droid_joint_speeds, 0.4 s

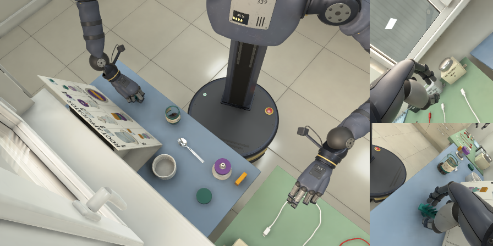R joints 23 86 -76 100 136 -33 -109, 285 -395 23, 0 0 -100, 23 97 0, 34, tips 15 22 125, 23 71 125, 6 71 125, -10 40 66, -21 39 60. L joints 7 60 -29 113 12 -23 35, 548 280 173, 53 -5 -85, -76 41 -50, 26, tips 14 -26 124, 23 -67 125, 6 -67 125, -10 -40 66, -21 -39 60. Torso joints 738. Base. Camera 809 60 1144, -38 -17 -91, -31 95 -5

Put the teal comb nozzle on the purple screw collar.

[0.00, 0.00, 0.00, 0.00, 0.00, 0.00, 0.00, 0.81, 0.001, 0.022, 0.001, -0.001, -0.022, 0.002, 0.001, -0.023, 0.001, 0.000, 0.000, 0.000, 0.000, 0.000, 0.000, 0.00, 0.00, 0.00, 0.00, 0.00, 0.00, 0.00, 0.73, 0.000, 0.000, 0.000, 0.000, 0.000, 0.000, 0.000, 0.000, 0.000, 0.000, 0.000, 0.000, 0.000, 0.000, 0.000, 0.000, 0.000, 0.000, 0.000]
